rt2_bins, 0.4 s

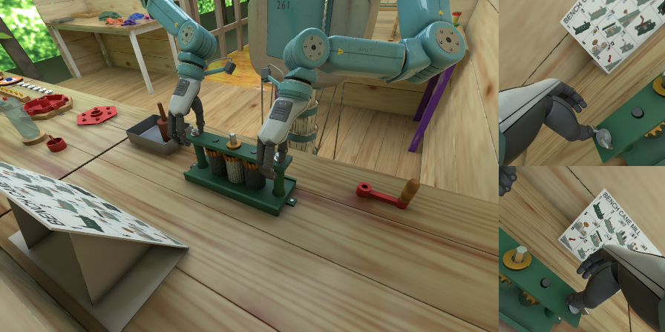R 537 -101 152, -1 0 -100, 100 1 -1, 43, tips 15 14 125, 21 72 126, 4 72 125. L 548 137 152, 0 1 -100, -100 0 0, 38, tips 11 -19 124, 21 -72 125, 4 -72 125. Base. Camera 905 311 484, -64 -42 -64, -51 86 -7

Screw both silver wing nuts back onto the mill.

0 128 128 128 128 128 128 188 128 132 126 128 128 128 128 128 128 128 128 128 128 128 128 196 130 127 128 128 128 128 128 128 128 128 128 128
